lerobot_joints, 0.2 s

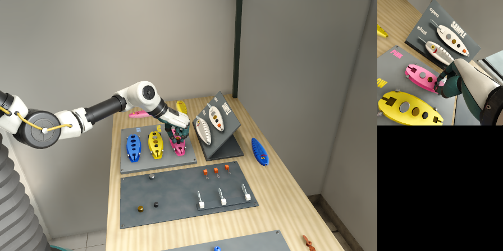R joints 24 16 65 -11 -61 46, 546 -434 37, 0 0 -100, 70 -71 0, 4, tips 15 32 124, 16 58 126, 6 45 65, -10 42 57, -22 41 52. Torso joints 430. Base. Camera -148 -978 646, 69 49 -53, 56 -83 -4
{"j1.pos": 24.1, "j2.pos": 15.6, "j3.pos": 64.6, "j4.pos": -11.4, "j5.pos": -61.5, "j6.pos": 45.6, "grip.pos": 4, "thumb_x.pos": 15.2, "thumb_y.pos": 32.0, "thumb_z.pos": 124.4, "index_x.pos": 15.7, "index_y.pos": 57.6, "index_z.pos": 126.1, "middle_x.pos": 6.3, "middle_y.pos": 44.9, "middle_z.pos": 64.6, "ring_x.pos": -10.5, "ring_y.pos": 42.2, "ring_z.pos": 57.3, "little_x.pos": -21.8, "little_y.pos": 40.9, "little_z.pos": 52.0, "t1.pos": 430.0, "forward.pos": 0.0, "left.pos": 0.0, "turn_left.pos": 0.0}

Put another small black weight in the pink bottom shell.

{"j1.pos": 24.1, "j2.pos": 15.6, "j3.pos": 64.6, "j4.pos": -11.4, "j5.pos": -61.5, "j6.pos": 45.6, "grip.pos": 16, "thumb_x.pos": 15.2, "thumb_y.pos": 24.0, "thumb_z.pos": 124.4, "index_x.pos": 14.8, "index_y.pos": 68.6, "index_z.pos": 125.1, "middle_x.pos": 6.3, "middle_y.pos": 44.9, "middle_z.pos": 66.6, "ring_x.pos": -10.5, "ring_y.pos": 40.2, "ring_z.pos": 60.3, "little_x.pos": -21.8, "little_y.pos": 39.9, "little_z.pos": 55.1, "t1.pos": 430.0, "forward.pos": 0.0, "left.pos": 0.0, "turn_left.pos": 0.0}
